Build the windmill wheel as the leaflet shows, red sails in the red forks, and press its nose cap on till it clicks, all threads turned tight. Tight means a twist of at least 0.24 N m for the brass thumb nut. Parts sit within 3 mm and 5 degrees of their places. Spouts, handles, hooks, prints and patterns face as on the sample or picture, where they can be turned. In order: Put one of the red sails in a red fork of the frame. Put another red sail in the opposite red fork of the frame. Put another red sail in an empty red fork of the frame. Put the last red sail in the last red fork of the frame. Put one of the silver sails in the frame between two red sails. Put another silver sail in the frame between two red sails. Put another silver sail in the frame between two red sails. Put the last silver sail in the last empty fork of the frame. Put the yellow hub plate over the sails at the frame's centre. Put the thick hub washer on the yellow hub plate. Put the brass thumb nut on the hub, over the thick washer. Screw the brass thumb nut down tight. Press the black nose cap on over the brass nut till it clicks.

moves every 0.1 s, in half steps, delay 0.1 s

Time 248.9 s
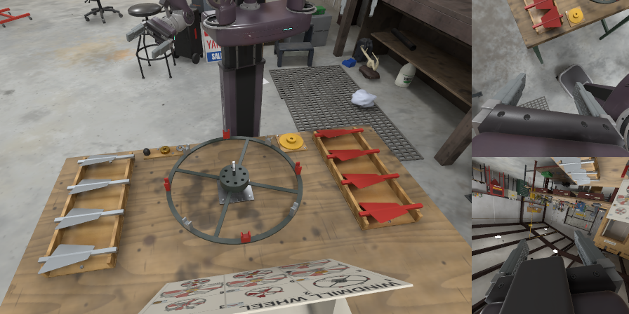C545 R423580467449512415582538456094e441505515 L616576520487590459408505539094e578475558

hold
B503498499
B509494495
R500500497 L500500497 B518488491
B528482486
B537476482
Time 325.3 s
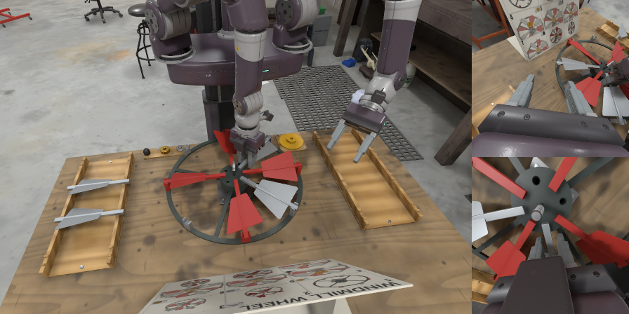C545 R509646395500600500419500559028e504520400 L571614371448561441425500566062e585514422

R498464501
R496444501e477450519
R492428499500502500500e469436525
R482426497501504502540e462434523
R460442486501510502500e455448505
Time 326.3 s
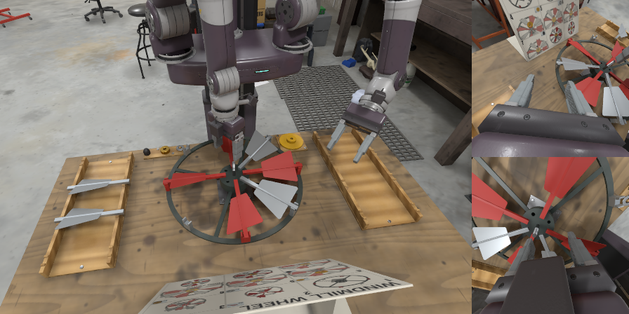C545 R492627387501600500428500570068e484501400 L571615371448561441425500566062e585514422

R392500458500524503500
R392498458498524501500
R394498457498524501500
R394500457498522501500
R392500458501522502500
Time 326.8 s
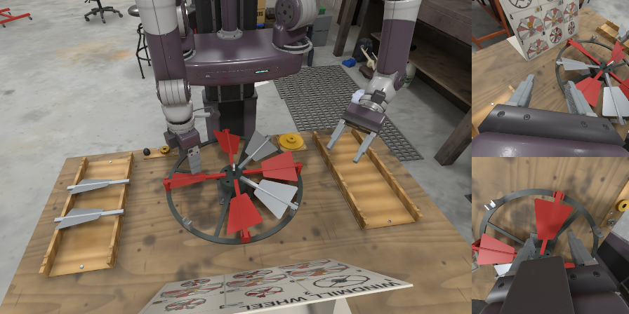C545 R466627376500600500444500583068e463502392 L571614371448561441425500566062e585514423

R394502457501524502500
R395512458500524503500
R399522460498522501500
R399530460498522501500
R401536459498522501500
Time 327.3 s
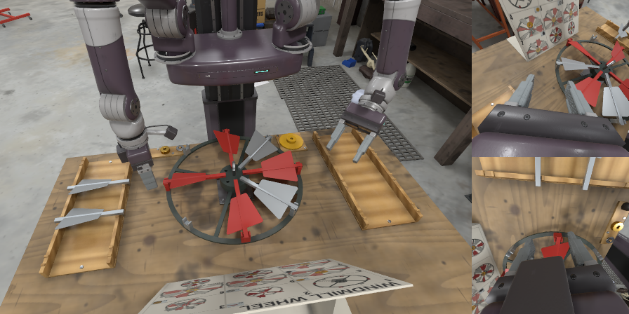C545 R440630365501600500462500593068e443506388 L571614371448561441425500566062e585514423

R402540460500522503500
R403540462500522503500
R415538468500520503500
R429534472498516501500
R453530483498510501500
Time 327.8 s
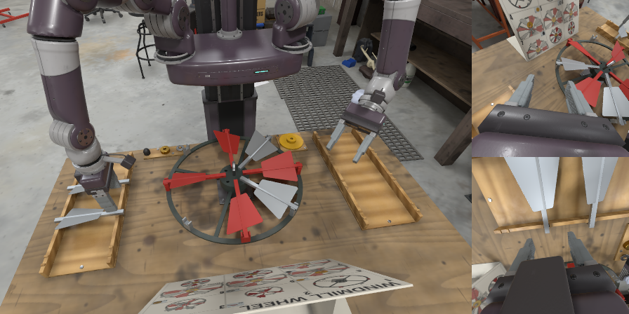C545 R416640355501600501481499598068e427520384 L571614371448561441425500566062e585514423

R477526493
R493518498
R498510501
R500504503
hold
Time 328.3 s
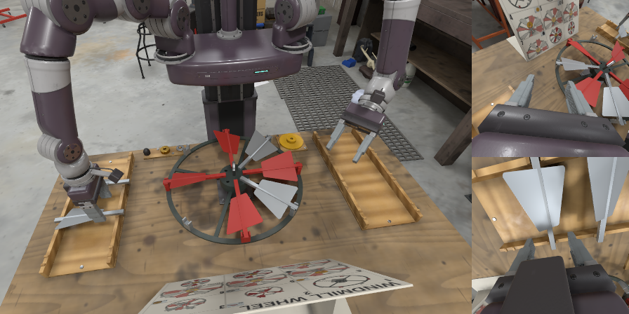C545 R409646352500600500485500599068e423527382 L571614371448562441425500566062e585514423

hold
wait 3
R501498502
R504498502
hold
hold
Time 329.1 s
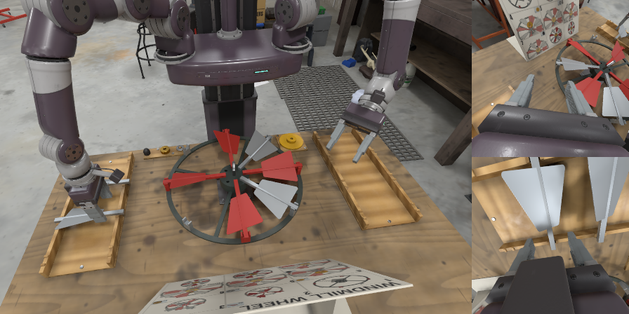C545 R410646352500600500485500599068e423527382 L571614371448562441425500566062e585514423

hold
R500504503500500500472
R500512503500500500460
R500524503500500500460
R501530502498500501490
R501532502
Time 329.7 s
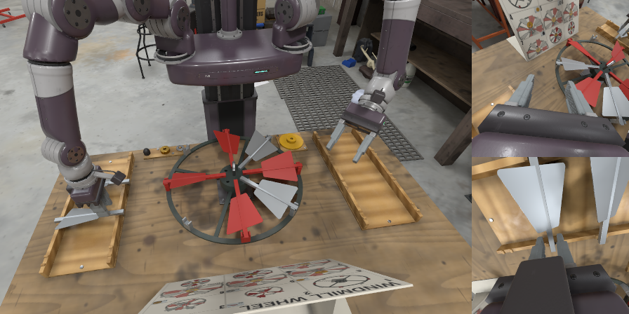C545 R410649352500600501485500599027e423529382 L571614371448561441425500566062e585514423

R500526503
R498518501
R498508501
R501502502
hold
